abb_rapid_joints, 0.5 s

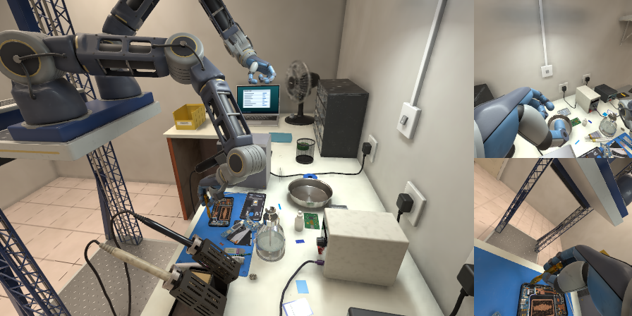R joints -25 90 -43 78 -120 -87 -12, 592 -113 92, -16 1 -99, -89 44 14, 0, tips 13 36 102, 20 50 105, 4 45 102, -9 32 49. L joints 27 39 8 112 -90 -44 95, 723 155 389, 0 -71 -71, -100 0 0, 13, tips 15 -21 90, 14 -58 91, 5 -37 62, -9 -34 55. Torso joints 724. Camera 813 -630 516, -21 87 -45, 98 20 -6
T_ROB_R: MoveAbsJ [-25.0,90.2,-43.0,77.5,-120.3,-87.0,-12.4], vmax, fine, tool0;
T_ROB_R: g_MoveTo 0.0;
T_ROB_R: Set_thumb [12.9,35.9,102.1];
T_ROB_R: Set_index [20.3,50.4,105.4];
T_ROB_R: Set_middle [3.7,44.9,102.3];
T_ROB_R: Set_ring [-8.5,31.7,49.1];
T_ROB_L: MoveAbsJ [27.4,38.7,7.9,111.7,-89.8,-43.9,95.4], vmax, fine, tool0;
T_ROB_L: g_MoveTo 13.4;
T_ROB_L: Set_thumb [14.5,-21.1,90.2];
T_ROB_L: Set_index [14.2,-57.7,91.4];
T_ROB_L: Set_middle [5.4,-36.7,62.2];
T_ROB_L: Set_ring [-8.6,-33.8,55.0];
Set_torso [723.5];

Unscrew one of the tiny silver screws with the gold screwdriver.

T_ROB_R: MoveAbsJ [-25.3,89.7,-43.1,78.0,-120.8,-87.2,-13.0], vmax, fine, tool0;
T_ROB_R: Set_thumb [15.1,42.4,99.1];
T_ROB_R: Set_index [18.4,41.9,102.5];
T_ROB_R: Set_middle [4.0,44.7,102.9];
T_ROB_R: Set_ring [-8.6,31.7,49.7];
T_ROB_L: MoveAbsJ [27.4,38.7,7.9,111.7,-89.9,-43.8,95.5], vmax, fine, tool0;
T_ROB_L: g_MoveTo 13.8;
T_ROB_L: Set_index [14.1,-57.5,91.3];
T_ROB_L: Set_middle [5.4,-36.2,62.5];
T_ROB_L: Set_ring [-8.6,-33.8,55.1];
